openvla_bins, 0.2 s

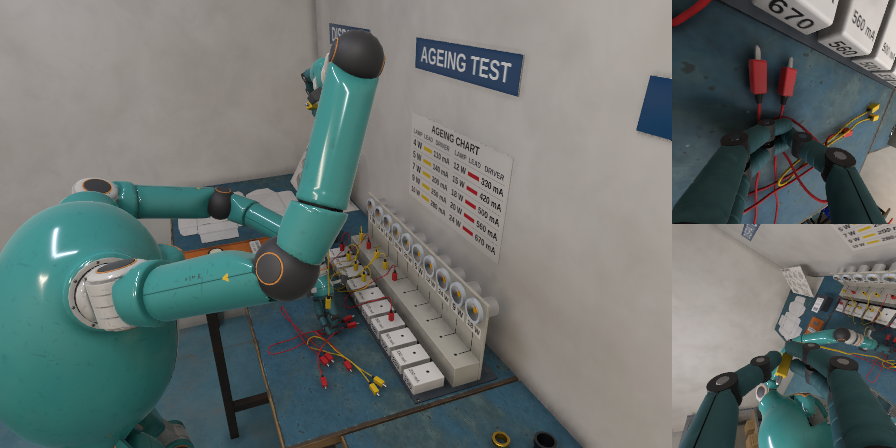R -33 -221 845, -26 0 97, 56 81 15, 5, tips 0 -11 146, 12 9 146, -12 13 147. L -8 281 1243, 28 96 -1, 39 -13 -91, 0, tips 0 5 145, 12 0 145, -12 0 145. Base. Camera 824, -3 -89 -45

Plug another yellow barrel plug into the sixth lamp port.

128 128 128 128 128 128 4 128 128 128 128 128 128 128 128 128 128 128 128 128 128 128 1 128 128 128 128 128 128 128 128 128 128 128 128
